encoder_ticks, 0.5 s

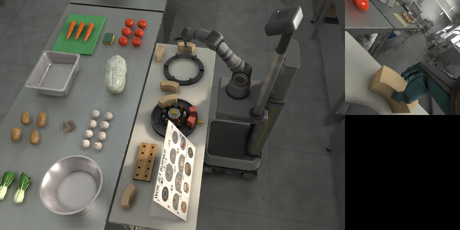R joints 10 41 -34 93 -18 32 71, 433 -364 61, 0 0 -100, -1 -100 0, 32, tips 13 17 104, 18 61 105, 4 61 105. Torso joints 502. Base. Camera 252 1232 1560, 10 -55 -83, -99 -16 -1
2157,2512,1660,3102,1846,2413,2859,32,13,17,104,18,61,105,4,61,105,502,0,0,2048

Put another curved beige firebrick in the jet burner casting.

2094,2394,1646,3149,1811,2462,2824,17,15,43,96,17,43,100,4,50,102,502,0,0,2048
